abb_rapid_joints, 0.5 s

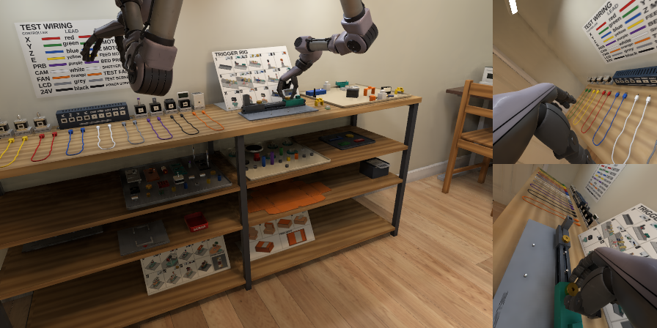R joints -2 39 89 68 -63 -54, 432 -430 912, 0 0 -100, 71 71 0, 23, tips 15 28 124, 22 66 125, 5 65 126, -11 40 66, -27 38 59. L joints 10 16 130 155 106 -143, 472 334 1141, 12 23 -97, -62 -74 -25, 96, tips 15 12 123, 26 -105 124, 5 -106 125, -16 -106 122, -40 -102 103. Torso joints 701. Base. Camera -711 622 1236, 75 -52 -39, -59 -81 -5
T_ROB_R: MoveAbsJ [-1.7,38.6,89.0,67.7,-62.8,-53.6], vmax, fine, tool0;
T_ROB_R: g_MoveTo 22.8;
T_ROB_R: Set_thumb [15.2,28.1,124.2];
T_ROB_R: Set_index [22.2,66.4,124.9];
T_ROB_R: Set_middle [5.0,65.4,125.7];
T_ROB_R: Set_ring [-11.3,40.0,65.7];
T_ROB_R: Set_little [-27.1,37.9,59.3];
T_ROB_L: MoveAbsJ [10.2,16.5,130.2,155.1,106.1,-143.5], vmax, fine, tool0;
T_ROB_L: g_MoveTo 96.0;
T_ROB_L: Set_thumb [15.0,12.0,123.1];
T_ROB_L: Set_index [25.9,-105.4,124.4];
T_ROB_L: Set_middle [5.0,-106.2,125.3];
T_ROB_L: Set_ring [-16.1,-106.3,121.7];
T_ROB_L: Set_little [-39.7,-102.0,103.2];
Set_torso [701.2];
Set_base [0.0,0.0,0.0];

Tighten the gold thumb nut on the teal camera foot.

T_ROB_R: MoveAbsJ [-10.3,30.3,98.7,29.1,-50.1,1.4], vmax, fine, tool0;
T_ROB_R: g_MoveTo 4.3;
T_ROB_R: Set_thumb [15.9,38.2,122.1];
T_ROB_R: Set_index [22.1,62.1,123.7];
T_ROB_R: Set_middle [5.0,60.8,123.7];
T_ROB_R: Set_ring [-11.3,40.0,62.7];
T_ROB_R: Set_little [-27.1,37.9,57.3];
Set_base [0.0,-0.2,0.0];
